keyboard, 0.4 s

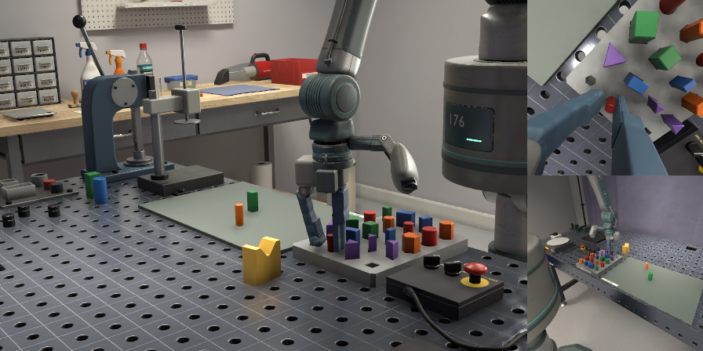R 108 385 1088, 3 100 -1, 93 -3 -37, 19. Base. Camera 425, -1 24 97, 100 4 0

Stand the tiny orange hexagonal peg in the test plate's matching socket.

> d2 r23 s1
